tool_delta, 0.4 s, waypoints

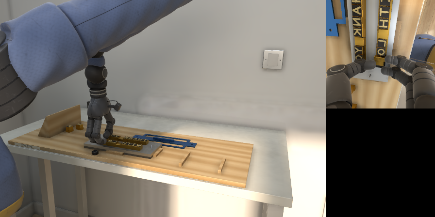R -227 400 1030, 3 100 8, -34 9 -94, 15, tips 0 -22 159, 15 19 161, -15 12 159. Base. Camera 447, 0 26 97, 100 -1 0

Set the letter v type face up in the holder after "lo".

R500500489500500500496t500502499i500497499m500500500 B500500500
